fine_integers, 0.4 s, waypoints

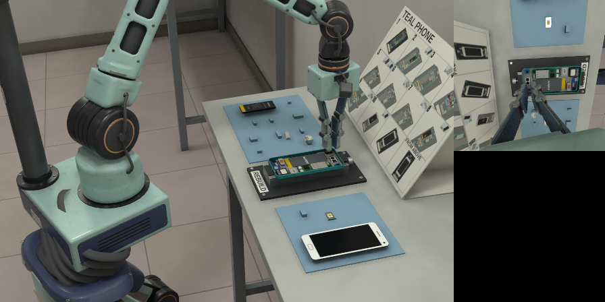R 481 -179 81, 1 0 -100, -98 21 -1, 9. Base. Camera -418 -1050 862, 48 69 -54, 80 -60 -5
48066,-17907,8074,-19713,24404,-134,909,0,0,0

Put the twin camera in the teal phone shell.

49984,-12190,8022,-25867,17745,-146,3000,42,-16,0
